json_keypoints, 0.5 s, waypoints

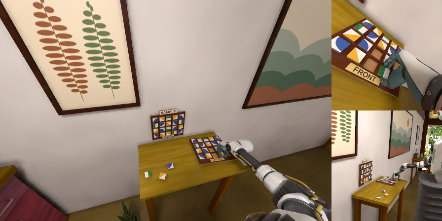R 382 -653 32, 1 0 -100, 96 -30 0, 39, tips 15 20 125, 24 74 125, 6 73 125, -10 42 56, -22 41 51. Base. Camera 71 -45 730, 78 -37 -51, -43 -90 0
{"arm": {"points": [381.7, -653.3, 151.6, 354.0, -644.4, 31.4, 410.6, -661.9, 31.7], "thumb": [14.8, 19.5, 124.5], "index": [23.6, 74.1, 125.4], "middle": [6.5, 73.4, 124.7], "ring": [-9.8, 42.2, 56.2], "little": [-22.2, 40.6, 51.3]}, "base": [0.0, 0.0, 0.000]}

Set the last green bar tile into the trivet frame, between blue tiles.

{"arm": {"points": [389.2, -618.4, 182.0, 357.7, -614.1, 61.9, 421.4, -623.9, 62.2], "thumb": [14.9, 17.5, 124.5], "index": [23.6, 76.2, 125.4], "middle": [6.5, 76.7, 125.6], "ring": [-9.8, 41.0, 62.4], "little": [-21.1, 39.6, 56.4]}, "base": [0.0, -0.1, 0.000]}
